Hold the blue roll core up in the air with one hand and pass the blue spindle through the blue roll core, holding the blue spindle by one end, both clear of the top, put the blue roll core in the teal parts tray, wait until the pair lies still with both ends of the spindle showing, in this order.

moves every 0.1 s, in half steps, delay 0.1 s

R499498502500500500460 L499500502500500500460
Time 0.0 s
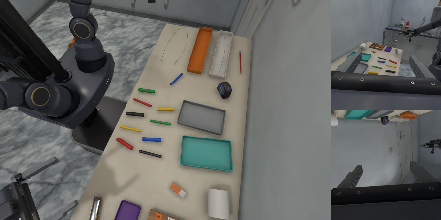C562 R434605261580507560440492580110e352558281 L479584406498507400400497502110e412543460

R503502507493502503460 L502506497505498496460
R510510517483504510460 L510516490511496491460
R519516528470508515460 L516530484519494484500
R526522536460508518460 L524542480525492478500
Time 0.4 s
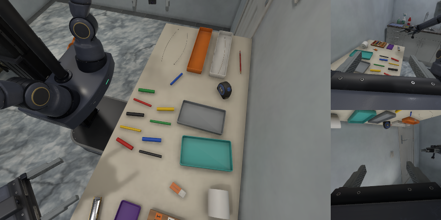C562 R435607263580515558442496582086e353556284 L481586404500512401400501500106e412543460

R530526541452506520467 L526548477530492475460
R529528542447504519500 L526550477530494475460
R528528544444500517500 L524550480532494476472
R528528544444494517500 L520550482533494477500
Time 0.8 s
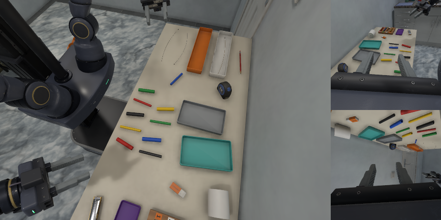C562 R442613272579544544445518582046e357546298 L486597399508532406402519498049e412543460

R528528544442488516500 L520550482533496477500
R528528544439482513500 L520554482533498477500
R528530544438476512500 L519554484533500477500
R527532546438470512500 L518554485535500478500
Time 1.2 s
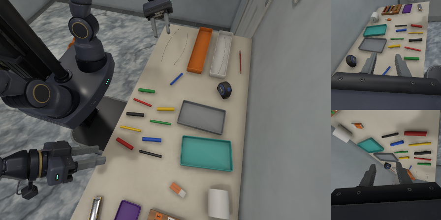C562 R448619281569567527434543562046e359541310 L491608395517551416406535502042e413543459

R525532544439464511500 L518554488534500480500
R527532546439456511500 L516554487535502481500
R524534542443452511500 L515552489534502483500
R524534539446448511500 L515552489534502483500
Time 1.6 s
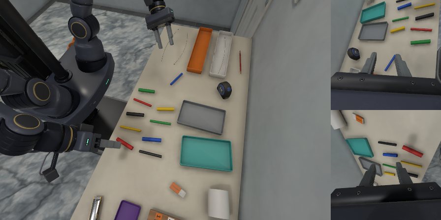C562 R454626290558581512419555519046e358540313 L495620392525567430412546514042e416543458

R523534536447442509500 L514554490536504484500
R523536536448438508500 L515554493538506485500
R523538533449434506500 L513554495536506487500
R521540529451432507500 L512554496536506487500
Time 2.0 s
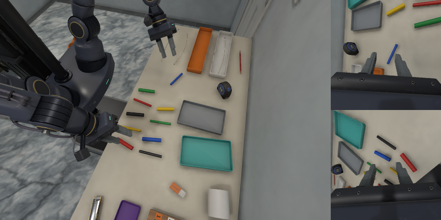C562 R459634298549587503420547463046e361544300 L499631390531580449419550529042e422543455

R519542525453430508500 L512552496536506487500
R518544523454426507500 L511554498538508488500
R515544518458428504500 L510552500539508490500
R511542512462430505500e542532461 L509548501536506494500
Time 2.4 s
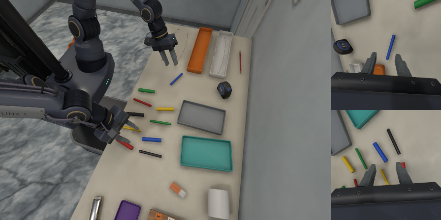C562 R464643303545589498450523416046e371550289 L501643389536588469425547546042e428544445

R509536509468438504500e535530464 L509540501531506495500
R508528503473450503500e527526472 L507534505525506496500
R503518502483468500500 L504522505517504497500
R499508502493486500500
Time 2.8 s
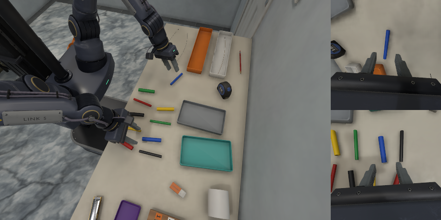C562 R466651304544590496489501401046e378556282 L503651390538591486429539559042e433544431

L499500502501500498500
hold
hold
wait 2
R499496502 L496498502
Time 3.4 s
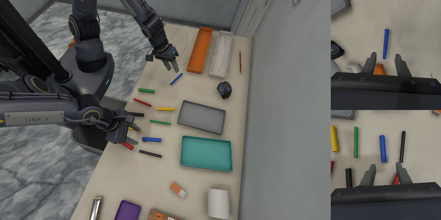C562 R466651304544590497492500400046e379557282 L504652390539591487429538559042e433545429

hold
hold
hold
R508504503500500500486 L510504507503500510484
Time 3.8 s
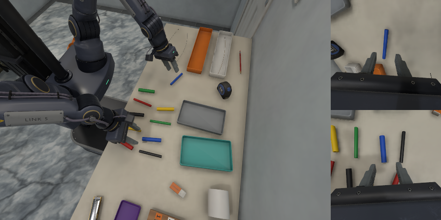C562 R466651304544590497492500400046e378557282 L503652390539591487429538559042e433545429

R519510504 L522508513506502519500
R529522504 L536516518506502529500
R531530505 L538520519506504533500
R525534506498500499500 L538528519506504536500
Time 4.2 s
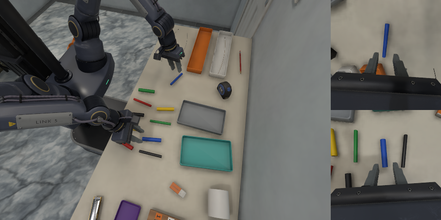C562 R471654305544590497492500400032e383559280 L509654392524597491425524561026e440548430

R517534504 L532534517506504536500
R508530503 L522536513505504531500
R502524501 L513532509505502523500
R499516502 L504524505504502512500
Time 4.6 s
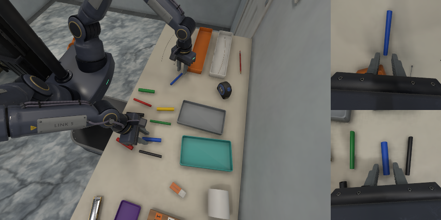C562 R474662305544590496492500400032e391564278 L515661395500600495424503564026e454559428

R499510502 L499516502
R499504502
hold
hold
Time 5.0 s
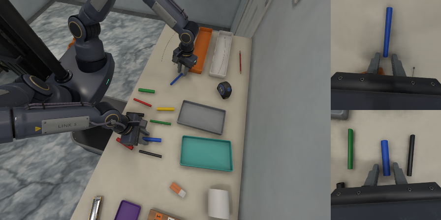C562 R474664306544590496492500400032e392565278 L515664396496600496424500565026e458563427

R498498499500500500468 L500500500500498500474
hold
L499498502500500500500
hold
hold
